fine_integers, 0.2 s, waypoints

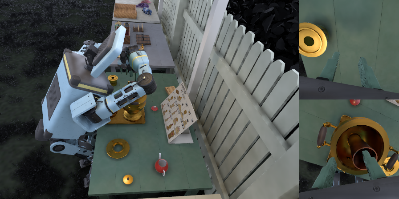R 420 23 356, 7 -4 -100, 25 -97 6, 54. L 470 380 152, 0 0 -100, 82 -57 0, 40. Base. Camera -17 -1008 1155, 37 65 -67, 90 -42 9
41966,2345,35557,30621,3995,911,5394,47043,37967,15188,-27832,-14534,31,3973,0,0,0

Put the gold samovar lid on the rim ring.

45439,-2153,35656,30535,3987,936,6794,47087,37941,15192,-27825,-14530,35,3973,5,1,0
